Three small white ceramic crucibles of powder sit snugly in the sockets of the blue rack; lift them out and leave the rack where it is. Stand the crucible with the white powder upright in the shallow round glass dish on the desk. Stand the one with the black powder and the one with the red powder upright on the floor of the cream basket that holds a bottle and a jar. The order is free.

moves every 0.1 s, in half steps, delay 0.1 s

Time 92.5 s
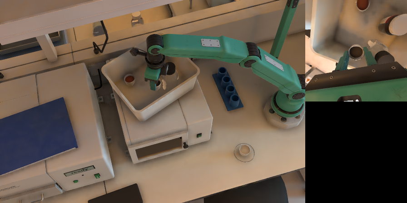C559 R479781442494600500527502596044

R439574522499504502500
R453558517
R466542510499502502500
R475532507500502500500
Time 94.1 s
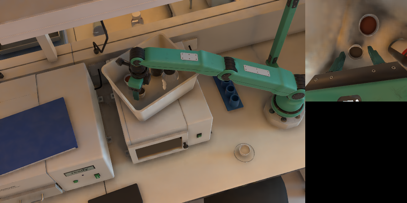C559 R464801447493600500531502595068

R501498498
R508490499
R518476496
R536458494
R548444495
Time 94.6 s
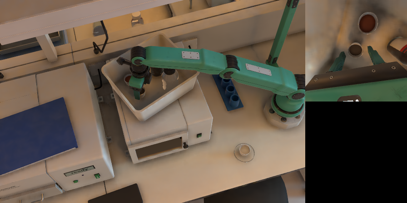C559 R466799447493600500531502595068

R553432509
R548426525500504500500
R543414546500508500500
R541406555500510500500
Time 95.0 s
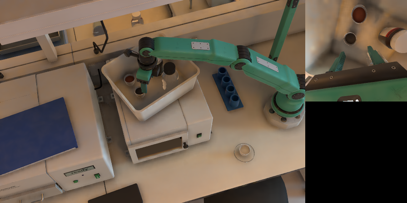C559 R474787449493600500532502595068

R546402546500508500500
R554402527500506500500
R564406500500500500500
R569410481500496500500
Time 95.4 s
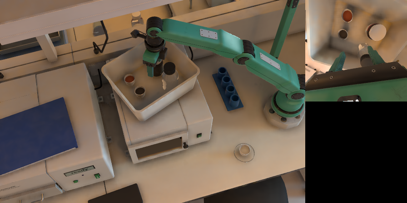C559 R482771456493600500536502593068

R566426467500494500500
R556442467501492498500
R541462471
R527476480
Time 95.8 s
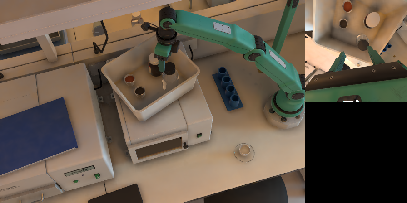C559 R493758451493600500533503595068

R514488488500498500500
hold
R501498498
hold
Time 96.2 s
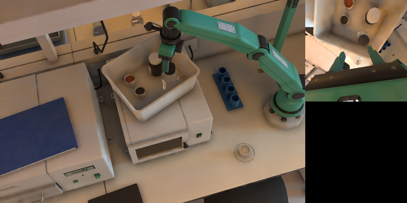C559 R495756449493600500531502595068

hold
hold
hold
hold
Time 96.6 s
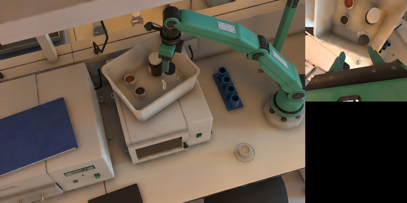C559 R495756449493600500531502595068

hold
hold
hold
hold
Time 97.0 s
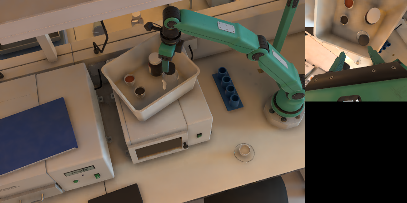C559 R495756449493600500531502595068

done
